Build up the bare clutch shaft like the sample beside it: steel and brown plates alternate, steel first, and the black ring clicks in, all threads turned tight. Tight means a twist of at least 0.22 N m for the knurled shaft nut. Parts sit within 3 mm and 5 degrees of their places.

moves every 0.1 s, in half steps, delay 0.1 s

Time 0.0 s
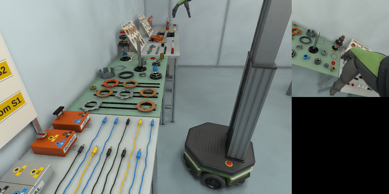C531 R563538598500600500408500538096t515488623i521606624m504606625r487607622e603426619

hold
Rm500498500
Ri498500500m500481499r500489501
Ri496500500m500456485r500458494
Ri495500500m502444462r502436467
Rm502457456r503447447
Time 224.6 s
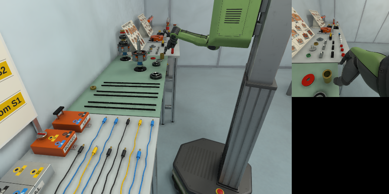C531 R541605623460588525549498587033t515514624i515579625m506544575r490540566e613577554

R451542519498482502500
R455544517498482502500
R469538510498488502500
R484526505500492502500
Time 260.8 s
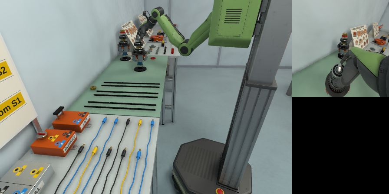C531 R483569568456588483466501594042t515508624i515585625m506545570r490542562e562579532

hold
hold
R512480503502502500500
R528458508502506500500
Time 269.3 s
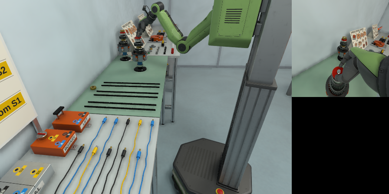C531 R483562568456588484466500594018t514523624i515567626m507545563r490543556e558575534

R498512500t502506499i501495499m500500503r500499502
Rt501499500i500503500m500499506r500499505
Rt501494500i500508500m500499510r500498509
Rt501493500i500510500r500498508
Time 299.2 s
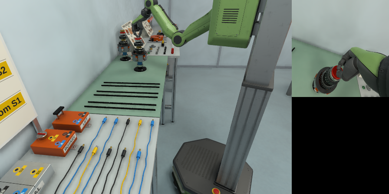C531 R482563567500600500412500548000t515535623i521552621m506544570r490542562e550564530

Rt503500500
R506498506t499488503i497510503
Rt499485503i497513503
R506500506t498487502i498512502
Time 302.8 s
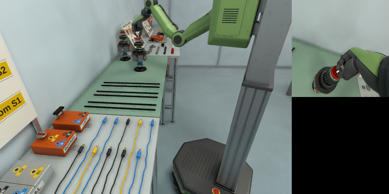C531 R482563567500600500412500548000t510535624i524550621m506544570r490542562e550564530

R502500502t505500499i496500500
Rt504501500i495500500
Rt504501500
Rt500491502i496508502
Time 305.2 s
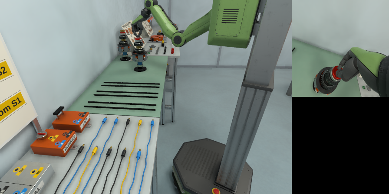C531 R482563566500600500412500548000t517536622i519552621m506544570r490542562e550564530

Rt499485502i497513502
R505500508
Rt495493500i503505500
R498500498t489499500i510500500
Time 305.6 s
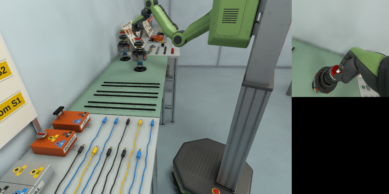C531 R482563567500600500412500548015t517523624i516563623m506544570r490542562e550564530

Rt485504500i514496500
R498500498t486506500i512494500
Rt494508500i505493499
Rt502510499i498491498
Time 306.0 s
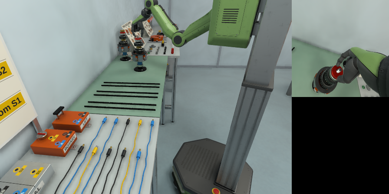C531 R482563567500600500412500548013t503524624i529561624m506544570r490542562e550564530

Rt508511499i494489497
Rt509507500
Ri496496499
Rt504500500
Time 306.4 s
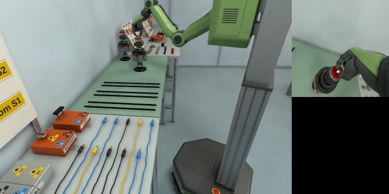C531 R482563567500600500412500548000t507536623i526550621m506544570r490542562e550564530

Rt504500499i497501500
Rt505500499i497501500
R502500502t505500498i496501499
Rt505501499i496501500
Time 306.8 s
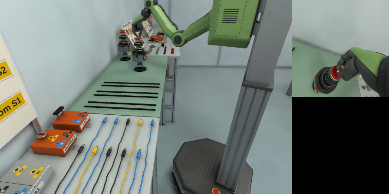C531 R482563567500600500412500548000t512535623i523550621m506544570r490542562e550564530

Rt504501499i496500500
Rt504500500
Rt500490502i497509503
Rt499487502i497512502
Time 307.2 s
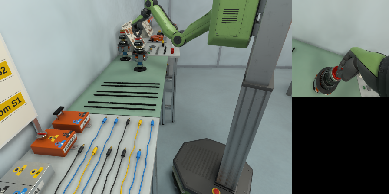C531 R481563566500600500412500548000t518536622i518552621m506544570r490542562e550564530

Rt499486502i498513502
Rt497492500i501507500
Rt491497500i507502500
R498500496t486503500i512497500
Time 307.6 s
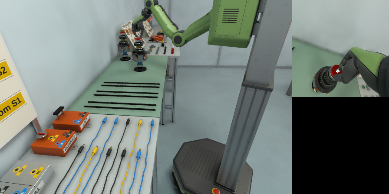C531 R483563568500600500412500548018t517522624i516564624m506544570r490542562e550564530

R498500498t485506500i513494500
Rt491508500i508493500
Rt500509500i501492499
Rt506511499i495490497
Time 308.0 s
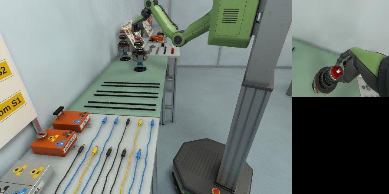C531 R482563567500600500412500548013t502525624i529561624m506544570r490542562e550564530

Rt508510499i494490497
Rt507505499i496494498
Rt505501500
Rt505499500i498501500
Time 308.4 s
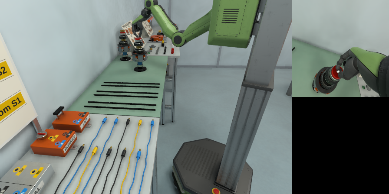C531 R482563567500600500412500548000t508536623i525549621m506544570r490542562e550564530

Rt505500499i497501499
R500500502t505500499i496501500
R502500502t505500499i496501500
Rt505501499i496501500
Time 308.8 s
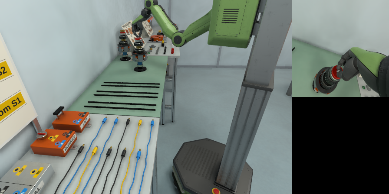C531 R482563567500600500412500548000t512535623i523551621m506544570r490542562e550564530

Rt504501499
Rt503500499
Rt500488502i497510503
Rt499485502i497513503
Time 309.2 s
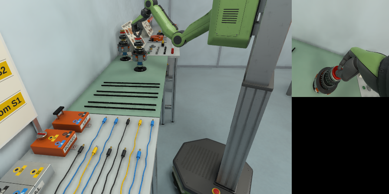C531 R482563566500600500412500548000t518536622i518552621m506544570r490542562e550564530

Rt497487502
Rt493494500i504505500
Rt488500500i511499499
R498500498t485505500i514495500
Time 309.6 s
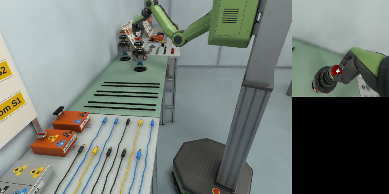C531 R482563567500600500412500548017t517522624i516564624m506544570r490542562e550564530

Rt489507500i511493500
Rt496508500i503492499
Rt504510500i497491498
Rt507511499i494490497
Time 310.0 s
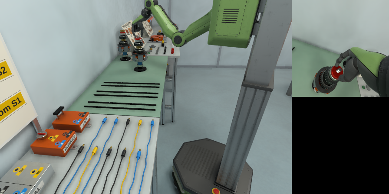C531 R482563567500600500412500548008t501528624i531558624m506544570r490542562e550564530

Rt508506500i495493498
Ri497497499
Rt505500500i498500500
Rt504500499i497501500
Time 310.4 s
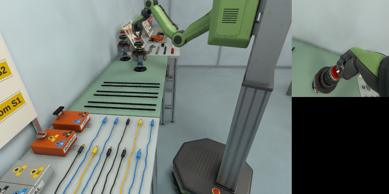C531 R482563567500600500412500548000t509536624i525549621m506544570r490542562e550564530

Rt505500498i496501499
Rt505500498i496501499
Rt505500499i496500499
R502500504t504500499i496500499
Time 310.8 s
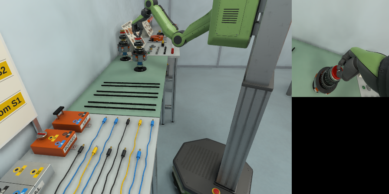C531 R482563567500600500412500548000t514535623i521552621m506544570r490542562e550564530

Rt503500500i497499500
Rt500490502i497509503
Rt500486502i498512503
Rt499487501i498512502
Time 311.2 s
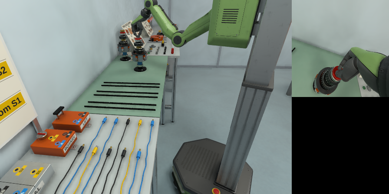C531 R481563566500600500412500548000t518534622i517553621m506544570r490542562e550564530

Rt496492500i502506500
Rt489499500i508501500
R498500496t485504500i513497500
Rt486507500i513494500
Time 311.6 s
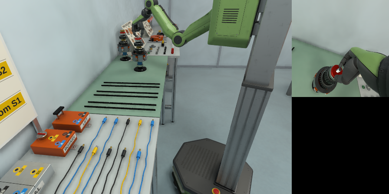C531 R482563567500600500412500548019t514521624i519565623m506544570r490542562e550564530

Rt493508500i507493499
Rt501509500i499491499
Rt507511499i495490497
Rt509507500i494491498
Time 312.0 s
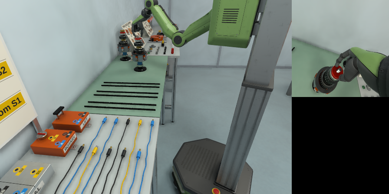C531 R482563567500600500412500548006t501530624i530557623m506544570r490542562e550564530

hold
Rt505500500i498499500
Rt504500499i498501499
Rt505500499i497501499
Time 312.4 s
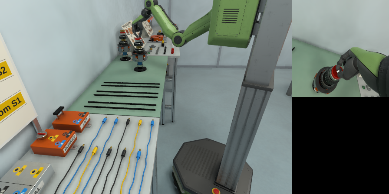C531 R482563567500600500412500548000t510536624i524549621m506544570r490542562e550564530

R500500502t505500498i496501499
Rt505500499i496501500
Rt504500499i495500500
Rt504500500
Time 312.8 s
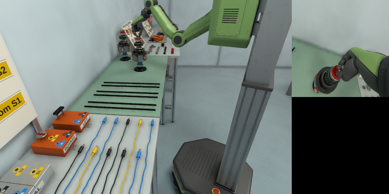C531 R482563567500600500412500548000t516535622i520552621m506544570r490542562e550564530

Rt500490502i496509503
Rt500488502i498511503
R507498509t499487501i498513502
Rt497492500i500507500
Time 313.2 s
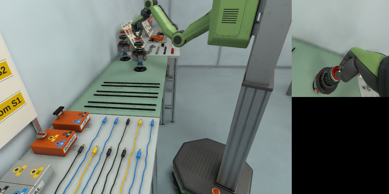C531 R481563566500600500412500548004t518531623i517556623m506544570r490542562e550564530

R498500498t492497500i506503500
Rt487502500i512498500
Rt485506500i514494500
R500500500t490507500i509493499
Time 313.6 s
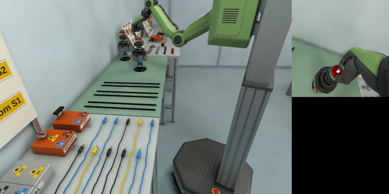C531 R482563567500600500412500548018t510522624i522565624m506544570r490542562e550564530

Rt498508500i502492499
Rt505510500i496490498
Rt508511499i494490497
Rt508506500
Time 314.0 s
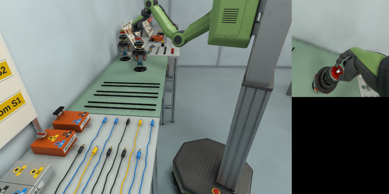C531 R482563567500600500412500548004t503531624i529555623m506544570r490542562e550564530

Ri497498499
Rt505500499i498501500
Rt504500499i497501500
Rt505500499i496501500
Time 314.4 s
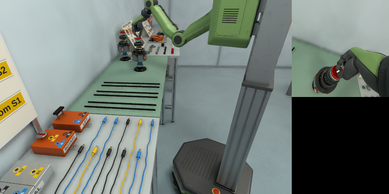C531 R482563567500600500412500548000t510536624i524550621m506544570r490542562e550564530

R502500502t505500499i496501500
Rt505501499i496500500
Rt505501499i497500500
hold
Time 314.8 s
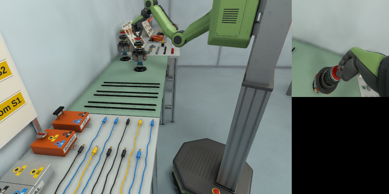C531 R482563566500600500412500548000t516535622i519552621m506544570r490542562e550564530

Rt500489501i497510502
Rt499485502i497513502
R505500508t498486502
Rt494493501i503506501
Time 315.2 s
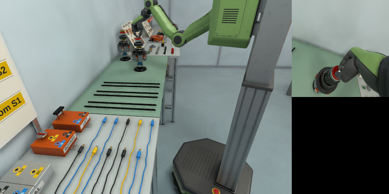C531 R482563567500600500412500548009t518528623i516560623m506544570r490542562e550564530

R498500498t489499500i510500500
Rt485504500i514496500
R498500498t487506500i512494500
Rt494508500i505493500
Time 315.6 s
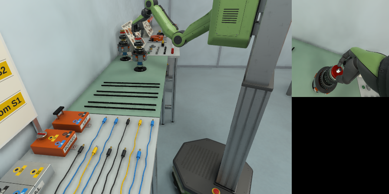C531 R482563567500600500412500548017t507522624i525564624m506544570r490542562e550564530

Rt502510499i498491498
Rt507512499i494489497
Rt509507499
Ri497496499
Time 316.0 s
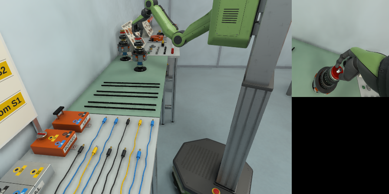C531 R482563567500600500412500548001t504533624i528553622m506544570r490542562e550564530

Rt505500500i498499500
Rt504500499i497501499
Rt504500499i496501499
R502500502t505500499i496501499
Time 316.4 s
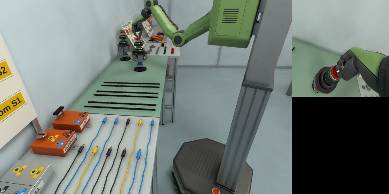C531 R482563567500600500412500548000t511535623i524550621m506544570r490542562e550564530

Rt505501499i496501500
Rt505501499i496500500
Rt504501499
Rt501490502i497508503
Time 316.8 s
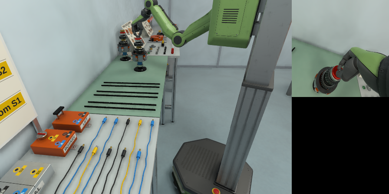C531 R482563566500600500412500548000t517536622i519552621m506544570r490542562e550564530

Rt499487502i497511502
Rt499486502i498512502
Rt497492500i501507500
Rt491497500i507502500
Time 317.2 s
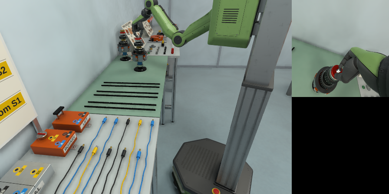C531 R482563567500600500412500548014t517525624i516562623m506544570r490542562e550564530

R496500496t486502500i513497500
Rt485506500i513494500
R500500500t491508500i508493500
Rt499509500i500492499
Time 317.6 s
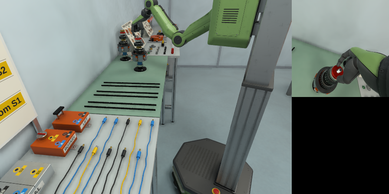C531 R482563567500600500412500548015t504524624i528562624m506544570r490542562e550564530

Rt506511500i495490498
Rt508510499i494490497
Rt508505500i496494498
Ri498498499
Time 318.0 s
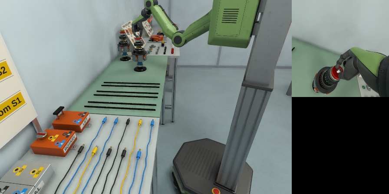C531 R482563567500600500412500548000t506535624i526551622m506544570r490542562e550564530

Rt505499499i498501499
Rt505500499i497501500
R500500502t505500498i496501499
Rt505500499i496501500
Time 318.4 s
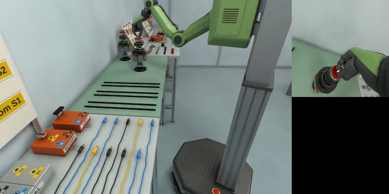C531 R482563567500600500412500548000t512535623i523550621m506544570r490542562e550564530

Rt505501499i496500500
Rt504501499i497500500
hold
R506500506t499488502i497510502
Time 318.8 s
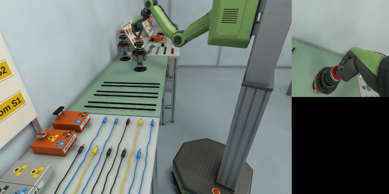C531 R481563566500600500412500548000t518536622i519552621m506544570r490542562e550564530

Rt499485502i497513502
Rt498486502i498512502
Rt493493501i504505501
R498500498t488500500i511499500
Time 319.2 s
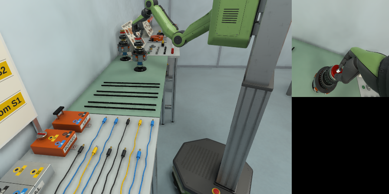C531 R482563567500600500412500548013t517525624i516562623m506544570r490542562e550564530

R496500496t485505500i514495500
Rt489508500i511493500
Rt496508500i503493499
Rt504510499i497491498
